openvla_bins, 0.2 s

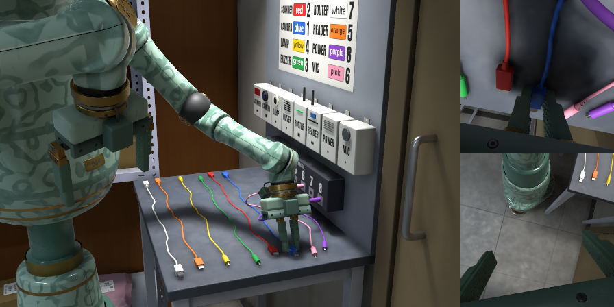R -173 34 668, -10 79 60, 71 -36 60, 110. L 145 224 1149, 12 99 -5, 96 -10 28, 16. Base. Camera 1394, -2 -95 -30

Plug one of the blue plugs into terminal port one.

128 128 128 128 128 128 255 123 109 121 129 121 126 0 128 128 128
